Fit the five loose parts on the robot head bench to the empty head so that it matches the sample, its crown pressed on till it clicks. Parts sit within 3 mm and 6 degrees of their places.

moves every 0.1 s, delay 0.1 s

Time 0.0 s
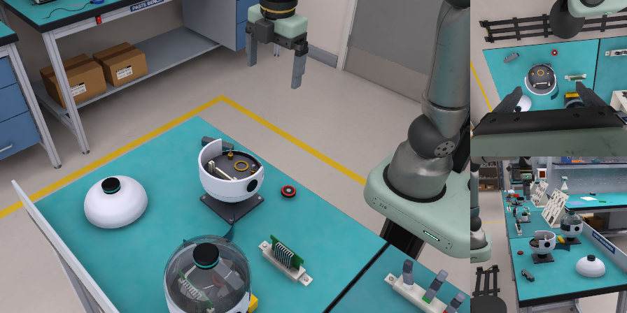C542 R519607433500600500570500428110e608563445

hold
B500498503
B500492511
B500485521
B500477531
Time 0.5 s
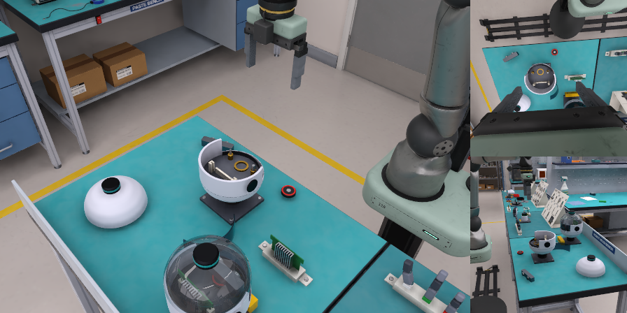C542 R518607432500600500572500431110e606563446

B499469541
B497462550
B496457558
B494452564
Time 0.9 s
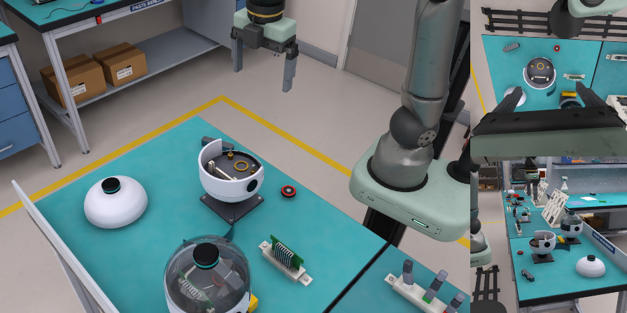C542 R510607426500600500583500444110e596563455

B490447570
B486444574
B483442576
B480443577
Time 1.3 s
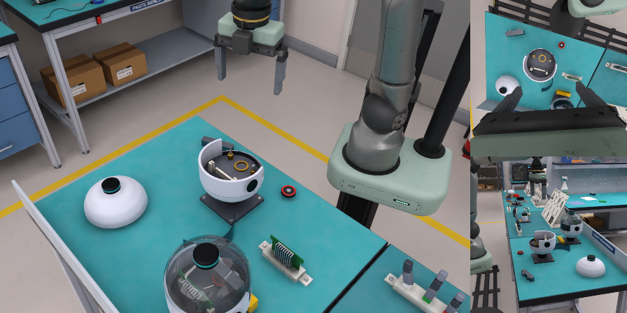C542 R505607423500600500592500462110e582563468

B476444578
B473447576
B471452572
B471457568
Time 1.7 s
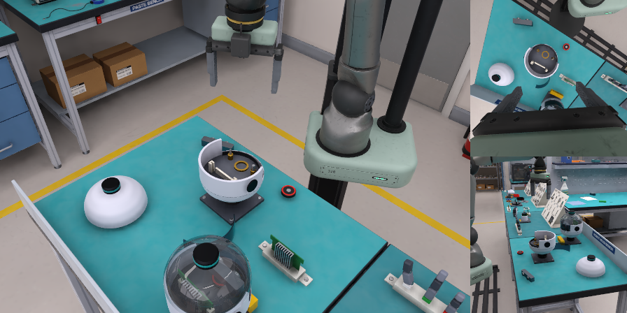C542 R504607422500600500599500484110e568563484

B472462562
B474469555
B477475546
B481481537
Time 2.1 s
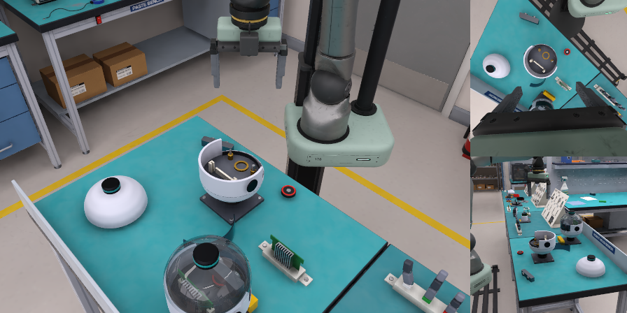C542 R507607423500600500600500502110e559563496

B485486528
B491491518
B496497508
hold
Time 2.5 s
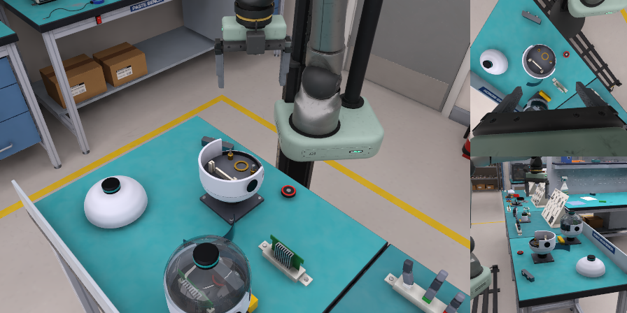C542 R508607424500600500600500508110e556563500

hold
hold
hold
R503506501500500500460
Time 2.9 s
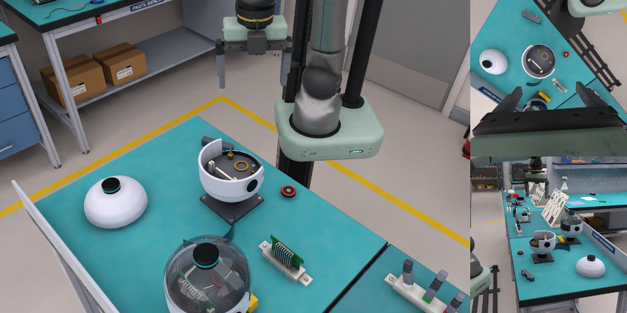C542 R508607424500600500600500508110e556563499

R505514502500500500460
R510525504500500500469
R514535505
R516541506
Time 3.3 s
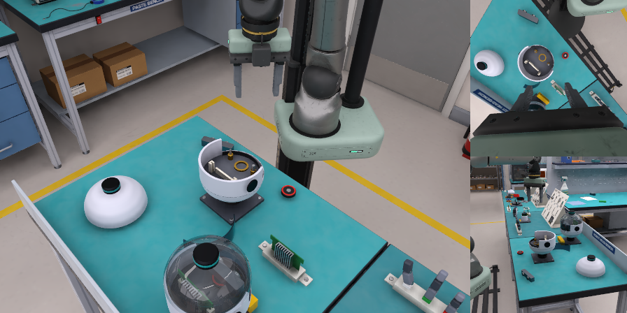C542 R512618425500600500600500508064e558563503

R517545507
R518547507
R518547507
R518546507
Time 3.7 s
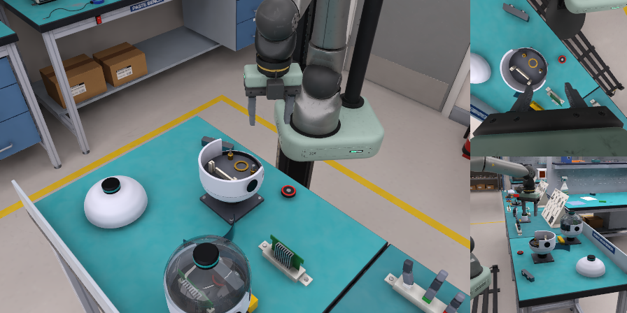C542 R520639428500600500600500508064e561562507

R518545508
R518546508
R518547507
R517547506
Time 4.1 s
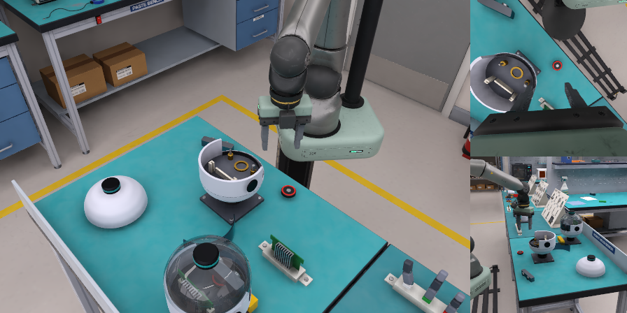C542 R528659432500600500600500508064e561562506

R516547506
R513547505
R510546504
R505539503
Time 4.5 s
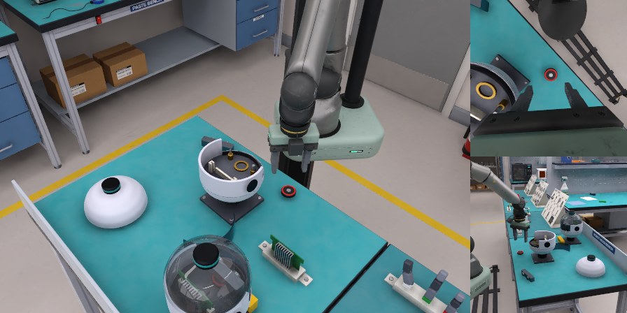C542 R534681434500600500600500508064e558563498

R502529501
R501518500
R500510500
R500505501
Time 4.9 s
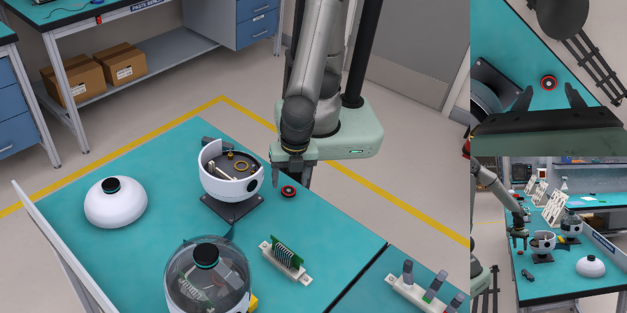C542 R535690434500600500600500508064e556565492

R500502500
hold
hold
hold
R500508500
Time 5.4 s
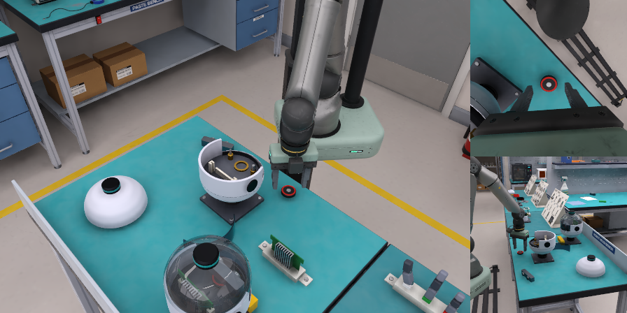C542 R535690434500600500600500508064e555565491

R499515500
R499515500
R500511500
R500507500
